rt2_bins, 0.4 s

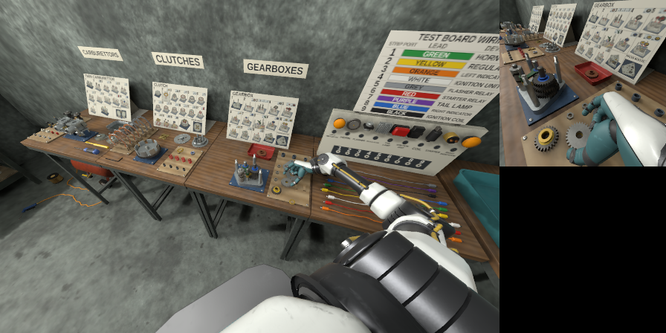R 435 -465 57, 10 57 -82, 99 -17 0, 42, tips 15 8 125, 15 86 126, 6 43 74, -10 40 66, -22 39 60. Base. Head -29 46. Camera 62 -45 688, 61 -33 -72, -48 -88 0

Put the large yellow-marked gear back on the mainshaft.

0 129 128 118 128 128 128 167 128 132 128 128 126 128 128 128 128 128 128 127 128 128 128 128 128 128 128 128
